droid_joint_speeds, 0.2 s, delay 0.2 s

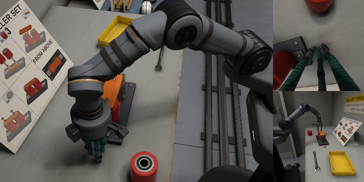R joints 24 -56 50 73 -18 66 -12, 591 180 14, 0 0 -100, -44 90 0, 29. Torso joints 724. Base. Camera 408 599 757, 11 -67 -73, -99 -17 1

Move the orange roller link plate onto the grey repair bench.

[-0.12, 0.26, -0.40, -0.07, -0.19, 0.62, 1.32, 0.40, 0.000, 0.000, 0.000, 0.00]
